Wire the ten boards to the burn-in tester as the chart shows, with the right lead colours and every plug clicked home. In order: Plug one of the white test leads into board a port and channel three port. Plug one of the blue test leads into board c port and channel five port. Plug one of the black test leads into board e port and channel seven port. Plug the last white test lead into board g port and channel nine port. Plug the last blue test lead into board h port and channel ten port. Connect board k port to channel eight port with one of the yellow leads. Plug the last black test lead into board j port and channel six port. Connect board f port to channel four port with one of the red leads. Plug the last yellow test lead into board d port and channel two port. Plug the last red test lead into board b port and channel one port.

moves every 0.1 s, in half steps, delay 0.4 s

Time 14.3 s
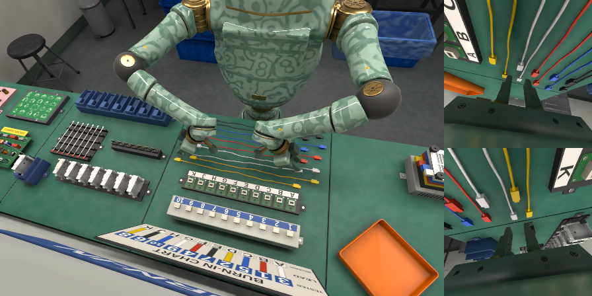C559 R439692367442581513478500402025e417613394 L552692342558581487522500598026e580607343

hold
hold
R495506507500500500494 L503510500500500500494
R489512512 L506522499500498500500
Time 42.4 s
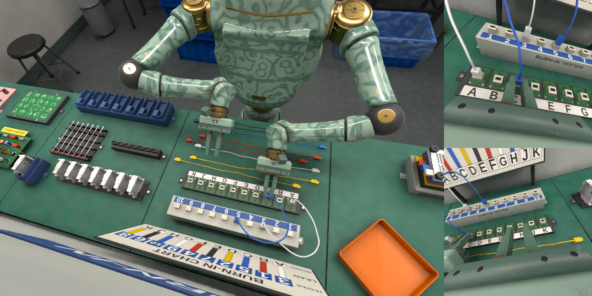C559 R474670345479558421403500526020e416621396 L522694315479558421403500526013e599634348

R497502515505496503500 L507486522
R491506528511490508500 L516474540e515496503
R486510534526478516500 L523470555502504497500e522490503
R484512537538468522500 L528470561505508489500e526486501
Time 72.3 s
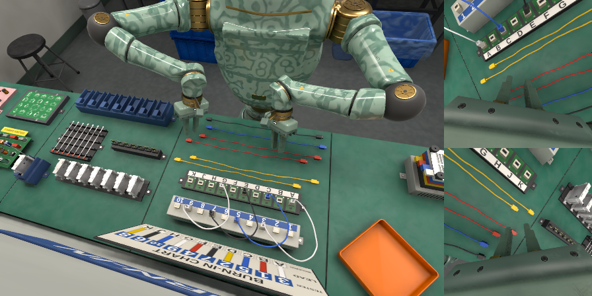C559 R454674374477594475424466445025e403591412 L536679354500592460449534579026e596611343

R526526557541468521500 L583518524528536453500e509506504
R522530549540470520500 L574524523526536452500
R517534541537472521500 L564528523525536454500
R514540532532476517500 L554534523523532460500
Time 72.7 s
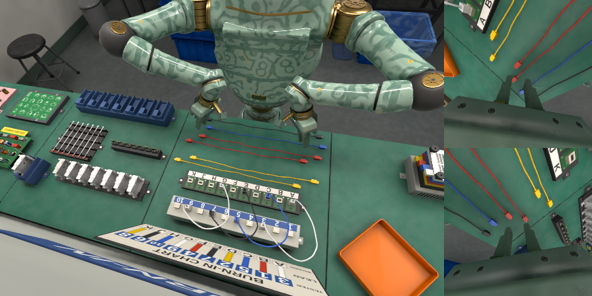C559 R461679386464593497444475421025e418589395 L559681360524594476485528595026e609606346

R513544524522480513500 L547538520517524468500
R508538513513490506500e528548485 L530538516508514481500
R504530505 L513534506
R500516503500500500500 L503518502501500498500
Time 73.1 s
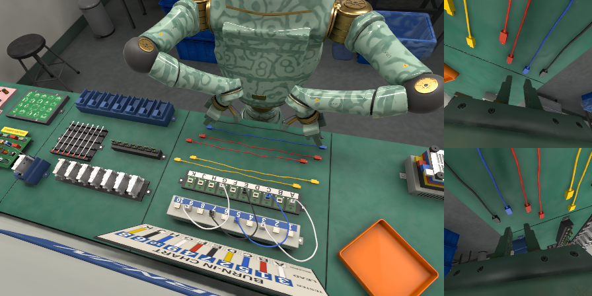C559 R466686396448584513467494406025e436594383 L575686365549586484517509598026e608608346

hold
R502500501
L499500502
R500502500500500500494 L498502499499500502494
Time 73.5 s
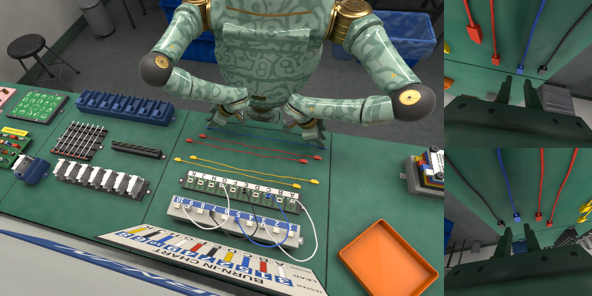C559 R467694399443581516473500404025e443603378 L580694367557581484527500596026e604615345

R498510499498500499500 L498510499
R497520498 L501520498500498500500
R497526498 L502526501500498500500
R498526499 L500526500
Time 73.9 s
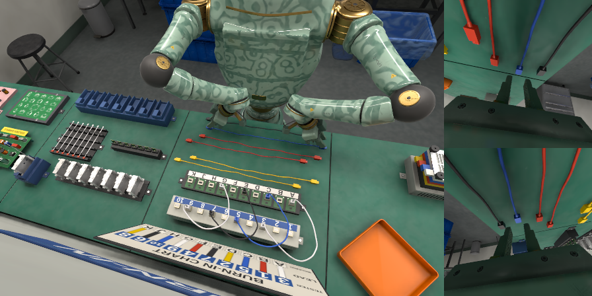C559 R467694399443581516473500404025e443604378 L580694367557581484526500596022e604615345

R500520500 L500520500e505522506
R500512500 L499510502
L499504502
hold
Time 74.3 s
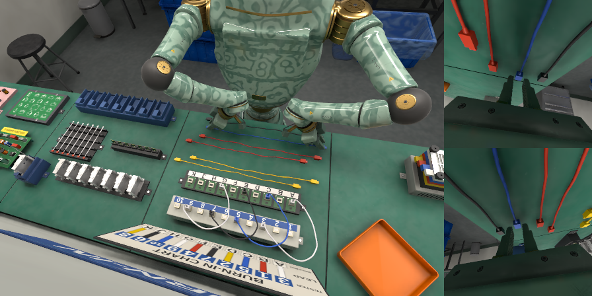C559 R467699398443581515473500404019e443608378 L580700367557581485525500597020e604620346

hold
hold
R500500503500500500481 L502498501500500500480
hold
